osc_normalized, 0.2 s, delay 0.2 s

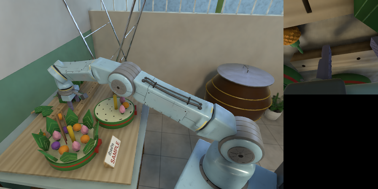R 758 128 43, 0 0 -100, 50 -87 0, 60. Base. Camera 121 448 547, 47 -68 -56, -82 -57 1

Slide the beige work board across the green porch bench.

[-0.005, 0.000, -0.008, 0.000, 0.000, 0.000, -0.67, 0.000, 0.000, 0.000]
